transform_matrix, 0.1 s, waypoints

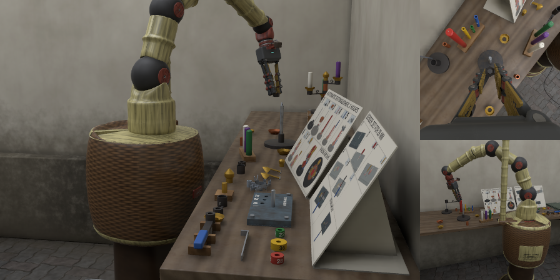R 259 600 227, 29 -20 -94, -58 -82 0, 23. Camera 945 -1457 499, -42 88 -22, 90 43 -1
matrix: 0.764 -0.577 0.289 0.259 -0.540 -0.817 -0.203 0.600 0.353 -0.001 -0.936 0.227; gripper: 0.023

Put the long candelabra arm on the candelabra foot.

matrix: 0.766 -0.577 0.283 0.263 -0.542 -0.817 -0.198 0.596 0.346 -0.002 -0.938 0.219; gripper: 0.000
